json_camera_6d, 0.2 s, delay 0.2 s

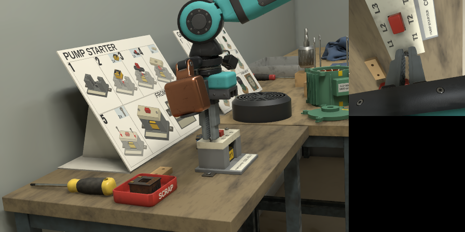R 73 34 1017, 9 97 20, 87 2 -49, 7. Camera 1090, -9 -97 -21
{"arm": {"position": [0.073, 0.034, 1.017], "rotation": [0.476, -0.225, 0.850, 0.874, 0.017, -0.485], "gripper": 0.007}}

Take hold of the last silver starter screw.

{"arm": {"position": [0.072, 0.034, 1.018], "rotation": [0.994, -0.097, 0.055, 0.074, 0.204, -0.976], "gripper": 0.000}}
